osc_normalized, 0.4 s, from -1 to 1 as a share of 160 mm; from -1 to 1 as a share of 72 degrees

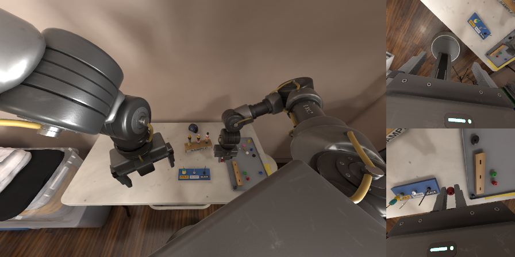R 368 -354 127, 0 0 -100, -45 -89 0, 19. L 317 -10 430, 0 0 -100, 0 -100 0, 110. Base. Camera 120 -38 780, 60 -32 -73, -47 -88 0

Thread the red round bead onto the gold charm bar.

[0.188, 0.518, 0.080, 0.000, 0.000, 0.000, 1.00, 0.000, 0.000, 0.000, 0.000, 0.000, 0.000, -1.00, 0.000, 0.000, 0.000]
